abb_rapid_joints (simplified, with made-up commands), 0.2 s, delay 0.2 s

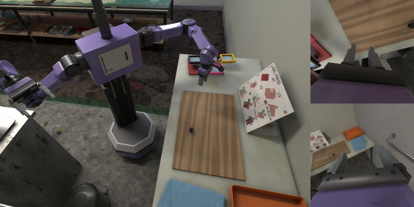R joints -14 62 -109 128 70 96 -32, 400 -413 496, 87 34 -36, 37 -93 3, 94. L joints 92 80 91 106 53 114 5, 461 404 207, -1 0 -100, 29 -96 -1, 39. Torso joints 799. Base. Camera 993 -256 986, -55 31 -77, 55 83 -5
T_ROB_R: MoveAbsJ [-14.4,61.6,-108.7,127.6,70.3,96.2,-31.5], v10, fine, tool0;
T_ROB_R: g_MoveTo 94.0;
T_ROB_L: MoveAbsJ [91.7,79.9,91.5,106.4,53.3,114.4,5.4], v10, fine, tool0;
T_ROB_L: g_MoveTo 38.7;
Set_torso [798.9];
Set_base [0.0,0.0,0.0];

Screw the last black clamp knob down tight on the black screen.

T_ROB_R: MoveAbsJ [-14.4,61.3,-108.8,127.6,70.2,96.1,-31.6], v10, fine, tool0;
T_ROB_L: MoveAbsJ [86.5,59.9,93.7,95.1,52.4,111.1,34.2], v400, fine, tool0;
Set_torso [799.9];
